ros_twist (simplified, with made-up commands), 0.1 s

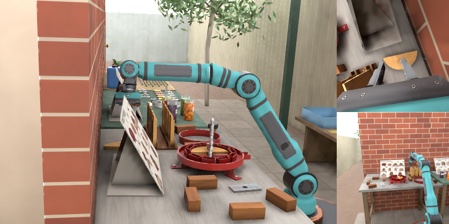R 949 -21 139, 7 34 -94, 97 -22 -1, 44. Camera 1168 1720 594, -22 -95 -23, -98 22 4

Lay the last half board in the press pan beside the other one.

twist: {linear: {x: 0.036, y: -0.022, z: -0.161}, angular: {x: 0.04, y: 0.01, z: 0.05}}
gripper: {position: 0.044}
